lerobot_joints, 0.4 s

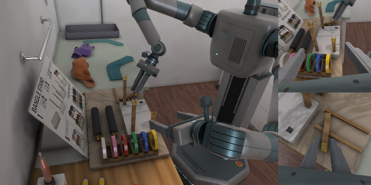R joints 115 37 -144 137 -148 59 118, 559 -215 57, 57 5 -82, 8 -100 -1, 25. L joints 58 31 -22 69 -75 102 -63, 692 200 218, -10 -88 -47, -99 11 0, 100. Torso joints 657. Base. Camera 1072 590 682, -46 -69 -56, -85 53 4
{"right_j1.pos": 114.6, "right_j2.pos": 36.7, "right_j3.pos": -144.4, "right_j4.pos": 136.9, "right_j5.pos": -148.3, "right_j6.pos": 58.8, "right_j7.pos": 117.9, "right_grip.pos": 20, "left_j1.pos": 58.4, "left_j2.pos": 30.5, "left_j3.pos": -21.9, "left_j4.pos": 69.1, "left_j5.pos": -75.3, "left_j6.pos": 101.8, "left_j7.pos": -63.4, "left_grip.pos": 78, "t1.pos": 656.8, "forward.pos": 0.0, "left.pos": 0.0, "turn_left.pos": 0.0}

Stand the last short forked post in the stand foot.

{"right_j1.pos": 108.5, "right_j2.pos": 39.1, "right_j3.pos": -139.4, "right_j4.pos": 132.9, "right_j5.pos": -148.3, "right_j6.pos": 59.6, "right_j7.pos": 112.7, "right_grip.pos": 20, "left_j1.pos": 58.5, "left_j2.pos": 30.6, "left_j3.pos": -21.9, "left_j4.pos": 69.1, "left_j5.pos": -75.3, "left_j6.pos": 101.8, "left_j7.pos": -63.3, "left_grip.pos": 78, "t1.pos": 655.7, "forward.pos": 0.0, "left.pos": 0.1, "turn_left.pos": 0.0}
